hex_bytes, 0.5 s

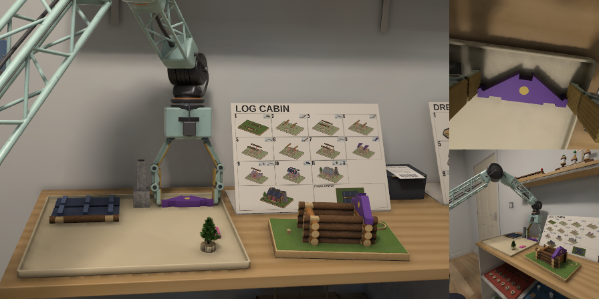R -83 512 1449, 2 99 -16, 99 0 15, 135. Base. Camera 1355, 1 25 97, 100 -3 0

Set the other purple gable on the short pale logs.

6A08266917968206DE454800800800
